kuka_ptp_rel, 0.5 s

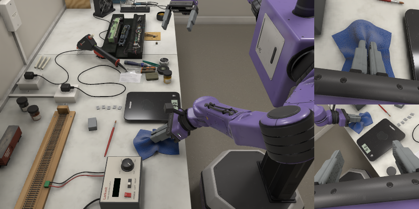R joints 142 86 53 131 113 58 -36, 426 -161 275, 29 76 -58, 87 -46 -16, 94. L joints 112 54 39 131 0 63 87, 504 188 40, 75 -10 -66, -13 -99 0, 8. Torso joints 661. Camera 493 819 742, 1 -75 -66, -100 -1 0

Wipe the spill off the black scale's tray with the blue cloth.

R: PTP_REL {A1 -0.04, A2 -0.12, A3 -0.02, A4 -0.08, A5 0.06, A6 -0.08, A7 0.00}
L: PTP_REL {A1 -1.54, A2 -12.92, A3 9.08, A4 -8.37, A5 11.19, A6 -10.86, A7 -2.94}
L: GRIP(4.9)
